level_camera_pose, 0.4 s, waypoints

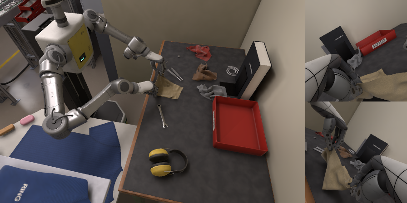R -12 797 696, 31 93 18, 88 -35 32, 0, tips 18 48 132, 24 60 135, 7 57 134, -11 55 131. L 39 781 857, 21 96 -19, -95 25 20, 0, tips 18 -46 133, 25 -59 136, 7 -57 135, -11 -53 132. Base. Camera 1820, -1 78 62, 100 1 0
R497699424531593518588465532000t500500500i500500500m500500500r500500500 L510695464521596481405525520000t500500500i500500500m500500500r500500500 B500500500

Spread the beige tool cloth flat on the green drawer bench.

R501694424534593513593465512000t500507497i499493498 L515688466527594481406530515000t501490497i498509497m500503499r500501500
